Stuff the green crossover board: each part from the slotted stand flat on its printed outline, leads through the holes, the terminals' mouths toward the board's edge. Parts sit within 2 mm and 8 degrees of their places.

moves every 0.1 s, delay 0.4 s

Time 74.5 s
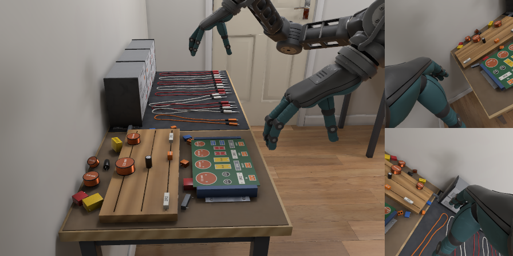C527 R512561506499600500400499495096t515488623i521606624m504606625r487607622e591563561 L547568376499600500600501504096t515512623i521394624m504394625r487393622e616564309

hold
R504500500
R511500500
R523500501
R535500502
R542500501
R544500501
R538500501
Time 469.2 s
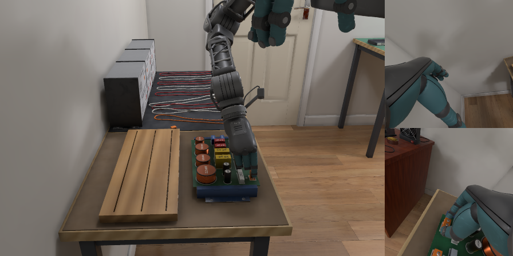C527 R535615416523597498500498400007t516531624i516562625m507545563r489543556e521543528 L529513335499600500590501544096t515512623i521394624m504394625r487393622e618510301

R500502500
R500503500
R500504500
R500503500t502510497i501490497
Rt500503499i500497499
Rt500499500i500501500
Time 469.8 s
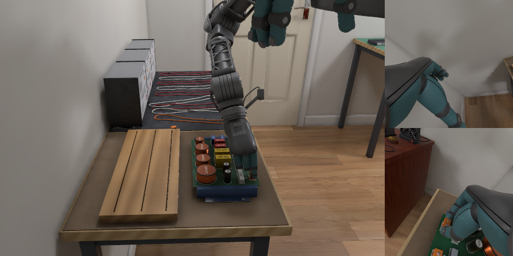C527 R535616416523597499500498400007t516531624i516562625m507545563r489543556e522543527 L529513335499600500590501544096t515512623i521394624m504394625r487393622e618510301

Rt500497500i500503500
Rt500495500i500505500
Rt500494500i500506500m500499505r500498504
Rt499496500m500499506r500499505
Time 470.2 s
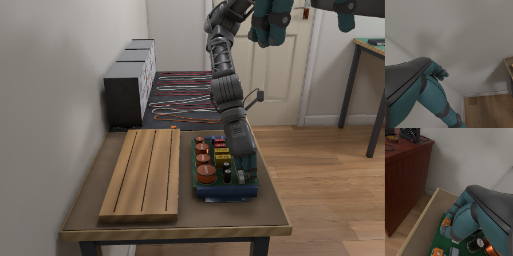C527 R535617416523597498500498400009t516530624i516563625m507545563r489543556e522543527 L529513335499600500590501544096t515512623i521394624m504394625r487393622e618510301

Ri499502500m499500506r501499505
Rm499500506r501499506
Rm500500505
Rm500499504r500499504
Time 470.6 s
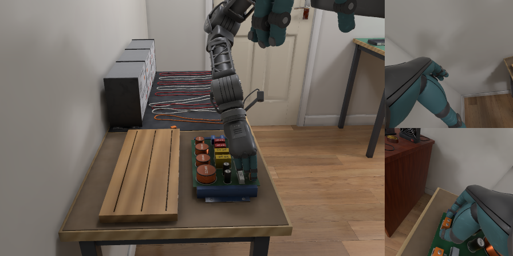C527 R535617416523597499500498400017t516524624i516569625m507544567r489541559e522543527 L529513335499600500590501544096t515512623i521394624m504394625r487393622e618510301

Rm500500502
hold
hold
R500490500
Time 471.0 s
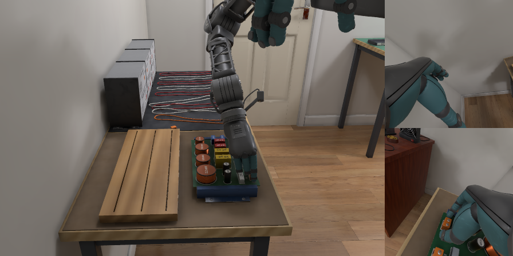C527 R535617416523597498500498400018t515524624i515570625m506543573r490540565e522543527 L529513335499600500590501544096t515512623i521394624m504394625r487393622e618510301

R499481501500501500500
R496474506499505500500
R492476512499510498500
R490484518498515497500
R486494521498519497500t500505500i500495500
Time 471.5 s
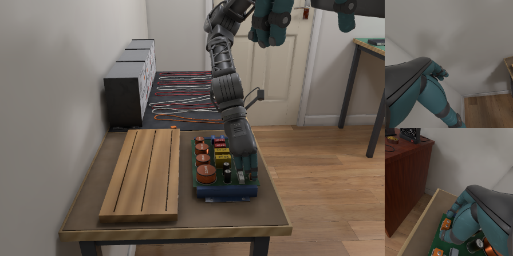C527 R535613416523597498500498400018t515524624i515570625m506543574r490540566e521542528 L529513335499600500590501544096t515512623i521394624m504394625r487393622e618510301

R486500523498520497500
R486501523497520496500t500505500i500495500
R486501522497520496500t500502500
R486500522498520497500t500506498i501493498m500500499r500500499
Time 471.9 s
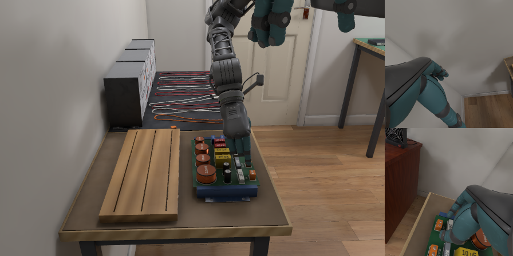C527 R531607422525596491481496402017t515525624i515569625m506543574r490540566e524537538 L529513335499600500590501544096t515512623i521394624m504394625r487393622e618510301

R486500522498520497500t500502499i500497499m500500501r500501500
R486501523498520497500t501506498i501493498m500500499r500500499
R486501523497520497500t501509498i501491498m500500497r500500497
R487500522498521497500t501510497i502490497r500500497
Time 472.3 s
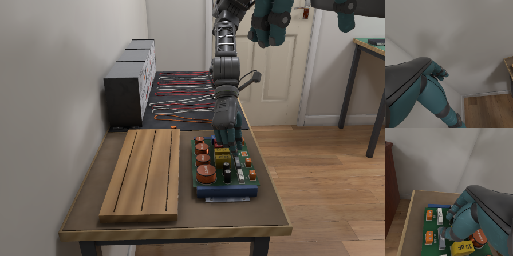C527 R525607431526595481454495411008t515530624i515563625m506543574r490540566e531533547 L529513335499600500590501544096t515512623i521394624m504394625r487393622e618510301

R487500522498521497500t499494502i499506502m500500502r500500502
R487501521498520497500t499491503i498510503m500500502r500500503
R486501521497520497500m500500502
R486500521497520497500m500500501
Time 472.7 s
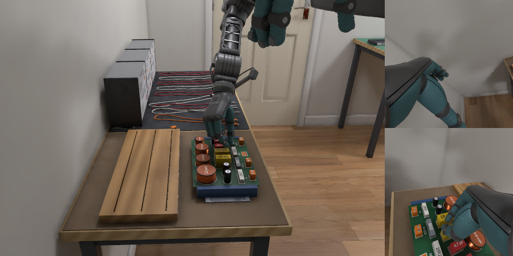C527 R519607440524593470431495428000t516539621i517553622m506543571r490540563e541529555 L529513335499600500590501544096t515512623i521394624m504394625r487393622e618510301

R487500522497521498500
R487500522497520498500i500501500
R487501522497520499500
R486501521497520499500
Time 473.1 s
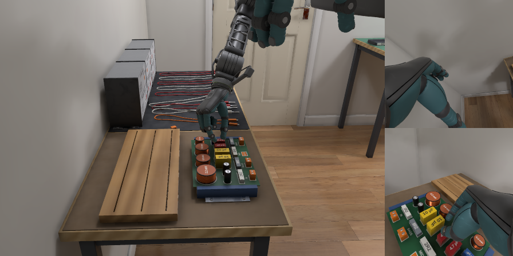C527 R513607448518590461413496450007t515531624i515562625m506543574r490540566e553529559 L529513335499600500590501544096t515512623i521394624m504394625r487393622e618510301

R487501521497521499500
R487500521496521500500
R487500521496521500500
R487501521496520500500
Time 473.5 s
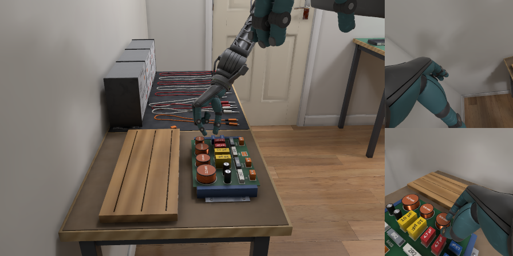C527 R507607457508588453403497476008t515530624i515563625m506543574r490540566e570531558 L529513335499600500590501544096t515512623i521394624m504394625r487393622e618510301

R487501521497520501500e537511476
R487500521497520501500
R488500520496521501500
R487500520496521501500
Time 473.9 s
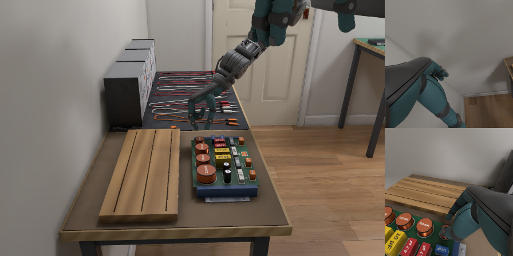C527 R501607466495585448400497505008t515530624i515563625m506543574r490540566e587535552 L529513335499600500590501544096t515512623i521394624m504394625r487393622e618510301

R487501520496520502500
R486501520497520502500e522514464
R487501521497520501500e514512470
R486500520496521501500e506510479
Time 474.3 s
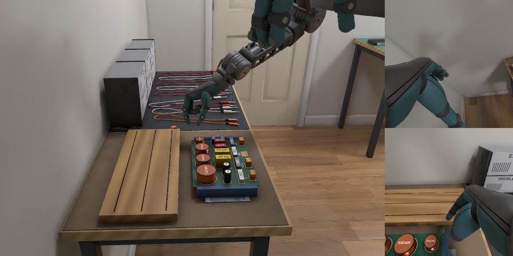C527 R495607475479582447406497534008t515530624i515563625m506543574r490540566e601540540 L529513335499600500590501544096t515512623i521394624m504394625r487393622e618509302

R486500521496521501500e501509485
R486500520497520501500e498509488
R487500520497520501500e495509491
R488503519496520501500e491508494
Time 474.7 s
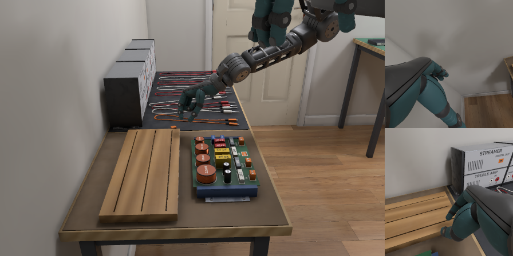C527 R490607483463579451419498558008t515530624i515563625m506543574r490540566e607545529 L529513335499600499590501544096t515512623i521394624m504394625r487393622e618509302

R490514515497516501500e487508499
R493525510498510501500e484508504
R496526506500505500500e484505508
R499520503e486502510
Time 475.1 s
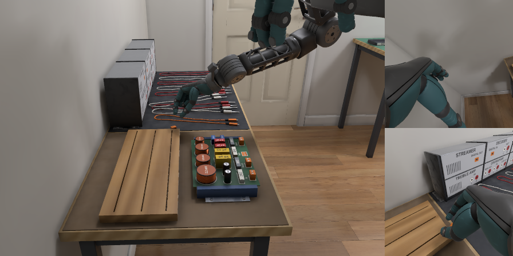C527 R484607492449576459439501579008t515530624i515563625m506543574r490540566e605548525 L529513335499600500590501544096t515512623i521394624m504394625r487393622e618509302

R500511501e491500508
Re496500504
hold
hold
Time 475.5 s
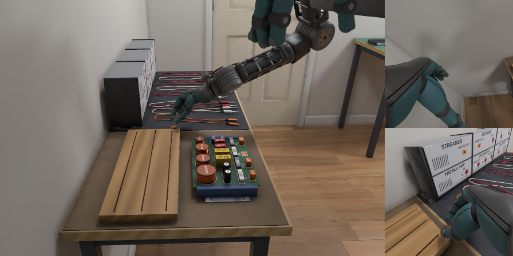C527 R481616495445575464447502584008t515530624i515563625m506543574r490540566e599550527 L529513335499600500590501544096t515512623i521394624m504394625r487393622e618509301

R500504503501501500500
R501508505502501500500
R501511504
R501511502
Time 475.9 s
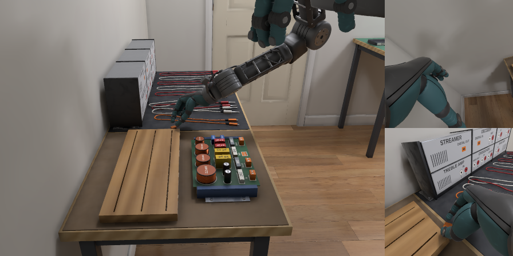C527 R482617495445575464446502584008t515530624i515563625m506543574r490540566e598550528 L529513335499600500590501544096t515512623i521394624m504394625r487393622e618509302

R500511500
R501511499
R501507498
R500503499t500496501
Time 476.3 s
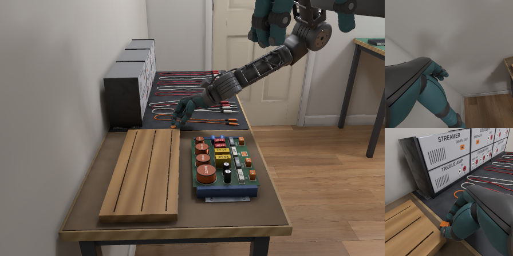C527 R482621497445576465447500585007t516532624i515563625m506543574r490540566e598551527 L529513335499600500590501544096t515512623i521394624m504394625r487393622e618509302

Rt499495501
Rt499502501i500496500
hold
Rt500501500i500497500
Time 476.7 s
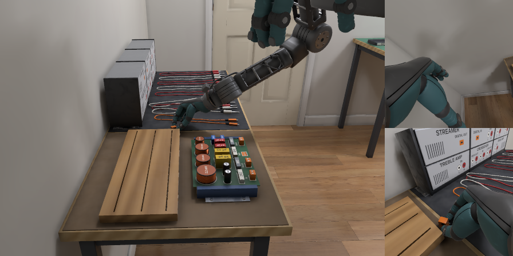C527 R482624497445576465447500585005t515533624i515563625m506543574r490540566e598552525 L529513335499600500590501544096t515512623i521394624m504394625r487393622e618509302

Rt501504498i501496498m500500499
Rt502508497i502491497m500500497r500500497
Rt502512496i502489496
R500499500t501507498i500494498m500500497r500500497
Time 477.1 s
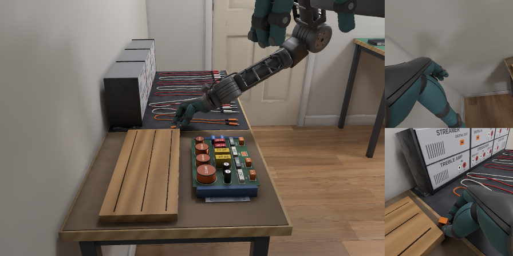C527 R482624496445576465447501585003t514534625i515561626m506543574r490540566e598552525 L529513335499600500590501544096t515512623i521394624m504394625r488393622e618509301

R500493500t501505499i500496499m500500497r500500497
R500486500m500500497e500495508
R500484500m500500497r500500497
R500486500m500500497
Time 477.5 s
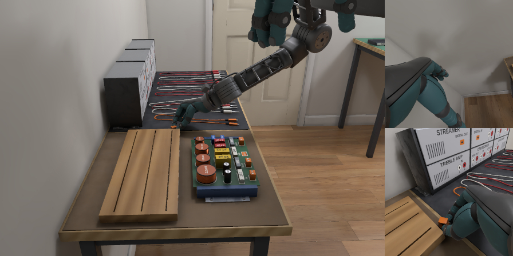C527 R482624496445576465447500585002t515535624i516559625m506544571r490540563e598552525 L529513335499600500590501544096t515512623i521394624m504394625r487393622e618509302

R500492500
R500496500m500500498r500501499
hold
hold
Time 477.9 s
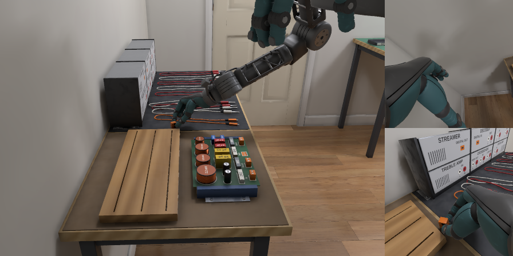C527 R482618496445576465447500585002t515535624i516560625m507544568r490540560e598550528 L529513335499600500590501544096t515512623i521394624m504394625r487393622e618509302

hold
R498492497500498500500
R495484493500495500500
R490485486500490500500
R487493480500485500500e477496522
R484498475500481500500
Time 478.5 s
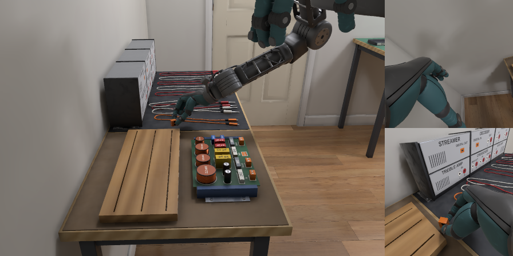C527 R482617496445576465447500585002t515535624i516560625m507544566r490541559e598550529 L529513335499600500590501544096t515512623i521394624m504394625r487393622e618509302

R482499474500480500500
R482499474500480500500
R482500473500480500500r500501499
R482500473500480501500i501494498e456493519
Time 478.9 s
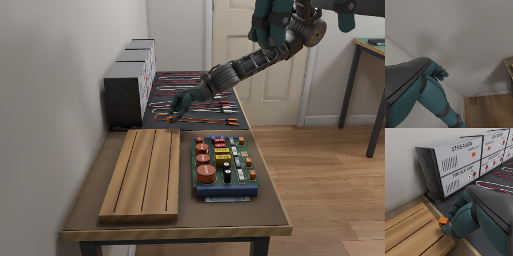C527 R478613489451576457434500575002t515535624i516560625m507544566r490541559e591548536 L529513335499600499590501544096t515512623i521394624m504394625r487393622e618509302

R482500473500480501500t501507498i501493498m500501498
R482500473500480500500t501505498i501494498r500501499
R482500473500480500500t501507498i501493498
R481500473500480500500t501508497i501492497m500500499r500500499
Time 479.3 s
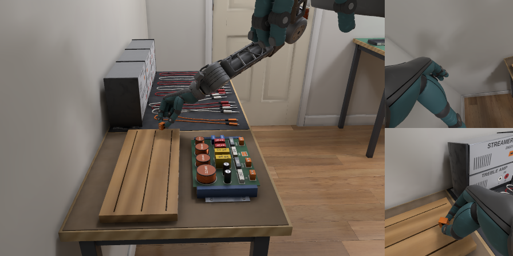C527 R471613478465576445416500554002t515535624i516560625m507544566r490542558e575546544 L529513335499600499590501544096t515512623i521394624m504394625r487393622e618509302

R482500474500481500500t501510497i501490497
R483501477501482500500t501511497i502489497m500500499r500500499
R485504480501485500500t501513496i502488496
R490509487500490500500
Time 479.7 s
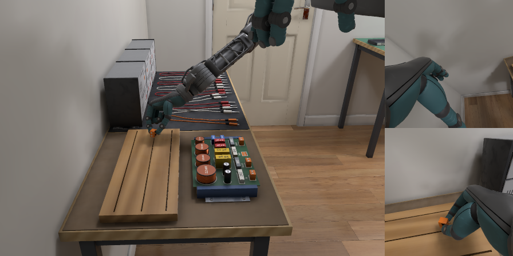C527 R465613466480576438404499529003t515535624i516560625m507545564r490543557e555542548 L529513335499600499590501544096t515512623i521394624m504394625r487393622e618509302

R495513493500494500500t502511497i502489497
R500514497t502507498i501494498
R500510499t501504499i500496499
Rt500501499i500498499
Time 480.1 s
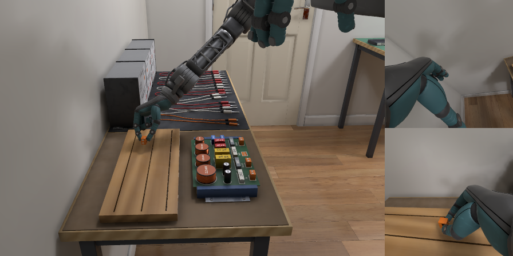C527 R459614456495576436400498506002t514535624i516559625m507545563r490543556e539538547 L529513335499600499590501544096t515512623i521394624m504394625r487393622e618509302

Rt500499500i500500499
Rt500497500i500503500
Rt500496500i500504500
hold
